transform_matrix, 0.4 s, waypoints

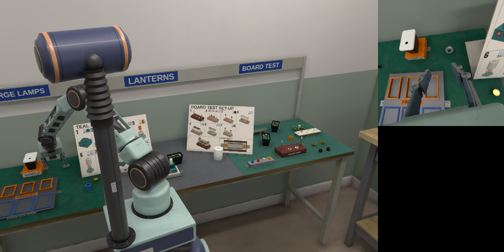R 664 334 121, 58 5 -82, 9 -100 1, 63. Base. Camera -796 200 907, 83 -35 -42, -40 -92 -2
matrix: 0.812 0.089 0.577 0.664 0.077 -0.996 0.045 0.334 0.579 0.007 -0.816 0.121; gripper: 0.063
base: 0.000 0.000 0.000

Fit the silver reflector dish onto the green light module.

matrix: 0.811 0.013 0.585 0.749 0.011 -1.000 0.007 0.294 0.585 0.001 -0.811 0.063
